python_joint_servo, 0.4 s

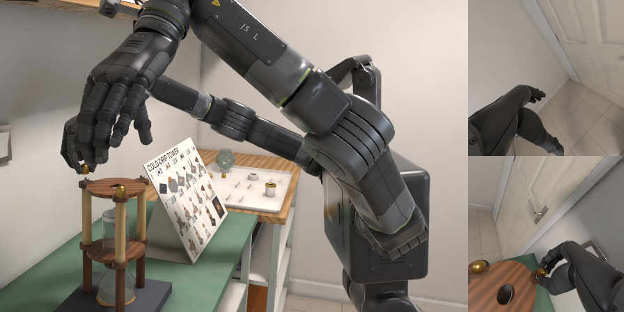R joints 120 -7 -82 31 88 -73 13, 668 72 322, 4 1 -100, 89 46 4, 9, tips 14 33 124, 24 58 125, 6 55 125, -10 43 56, -22 41 51. L joints 150 40 -110 51 74 -109 55, 520 482 467, 0 0 -100, -47 -88 0, 96, tips 15 12 123, 21 -106 124, 4 -106 125, -13 -107 122, -28 -104 102. Torso joints 204. Base. Camera 407 1069 597, -5 -97 -23, -100 4 6
right.servo_j([2.093, -0.126, -1.434, 0.534, 1.543, -1.272, 0.220])
right.gripper.move(0.009)
right.move_thumb(0.014, 0.033, 0.124)
right.move_index(0.024, 0.058, 0.125)
right.move_middle(0.006, 0.055, 0.125)
right.move_ring(-0.010, 0.043, 0.056)
right.move_little(-0.022, 0.041, 0.051)
left.servo_j([2.617, 0.705, -1.921, 0.896, 1.296, -1.897, 0.956])
left.gripper.move(0.096)
left.move_thumb(0.015, 0.012, 0.123)
left.move_index(0.021, -0.106, 0.124)
left.move_middle(0.004, -0.106, 0.125)
left.move_ring(-0.013, -0.107, 0.122)
left.move_little(-0.028, -0.104, 0.102)
torso.move(0.204)
base.move(0.000, 0.000, 0.000)

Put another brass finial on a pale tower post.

right.servo_j([2.084, -0.078, -1.440, 0.633, 1.531, -1.269, 0.274])
right.gripper.move(0.000)
right.move_thumb(0.018, 0.052, 0.118)
right.move_index(0.021, 0.045, 0.121)
right.move_middle(0.006, 0.048, 0.121)
right.move_ring(-0.010, 0.042, 0.056)
right.move_little(-0.021, 0.041, 0.052)
